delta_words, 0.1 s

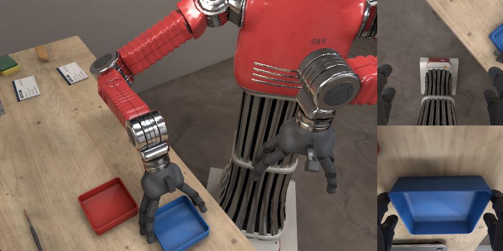R -33 699 404, 22 91 -35, 84 0 54, 126, tips 18 -75 147, 18 74 147, -18 72 147, -18 -72 148. L 211 529 404, 0 100 0, -98 0 20, 126, tips 18 74 147, 18 -74 147, -18 -74 147, -18 74 147. Camera 1625, 0 70 72, 100 0 0

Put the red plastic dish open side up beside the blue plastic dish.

R up 23t500501500i500501500m500502499r500498499 L right 0 tipaway 0
